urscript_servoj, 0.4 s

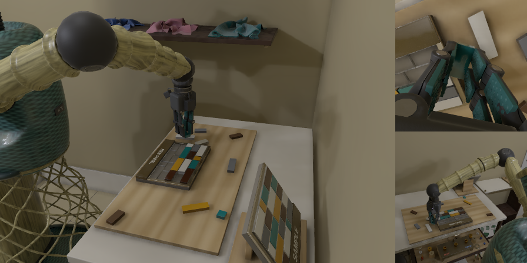R joints 116 20 63 109 -71 -66 -54, 638 69 74, -1 1 -100, 72 70 0, 22. Torso joints 587. Base. Camera 835 -987 617, -12 88 -46, 99 13 -2
servoj([2.0160, 0.3434, 1.1042, 1.9084, -1.2399, -1.1594, -0.9488])
rq_move(204)
set_torso([0.587])
set_base([0.000, 0.000, 0.0000])

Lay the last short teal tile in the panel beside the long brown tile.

servoj([2.0823, 0.5235, 1.0002, 1.9914, -1.2548, -1.1452, -0.6395])
rq_move(215)
set_base([0.000, 0.000, -0.0001])
